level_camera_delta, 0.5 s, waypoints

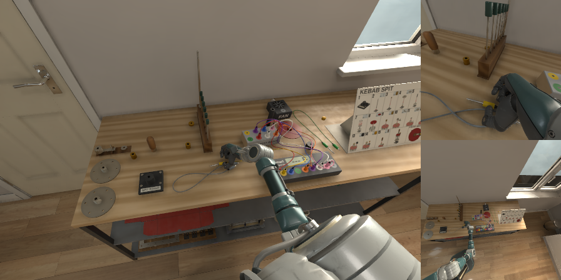R 51 725 499, -50 86 -10, -20 0 98, 15, tips 17 26 107, 17 68 108, 6 44 74, -10 40 66, -21 39 60. Base. Camera 740, 0 76 66, 100 0 0

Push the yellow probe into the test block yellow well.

R500506500500500500501t500500500i500500500m500500500r500500499l500500500 B500500500
